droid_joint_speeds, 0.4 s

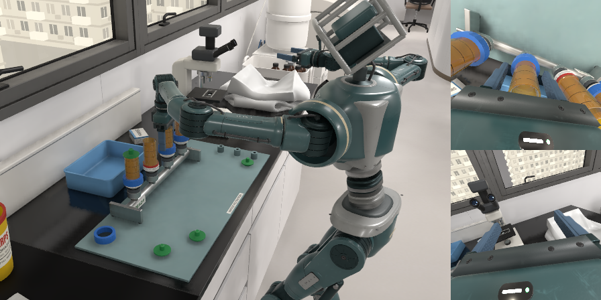R joints 71 103 -69 127 3 -24 -88, 492 -427 1195, 100 1 -1, 1 -100 1, 110. L joints 96 35 -94 70 -85 90 -122, 572 235 1000, 0 -1 -100, -40 92 -1, 71. Torso joints 403. Base. Camera -373 1225 1662, 51 -73 -45, -81 -59 3

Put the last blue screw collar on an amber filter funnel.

[0.00, 0.00, -0.01, 0.00, -0.01, 0.00, 0.01, 0.00, 0.30, -0.05, 0.06, -0.13, 0.14, 0.30, -0.03, 0.36, 0.002, 0.000, 0.000, 0.000]
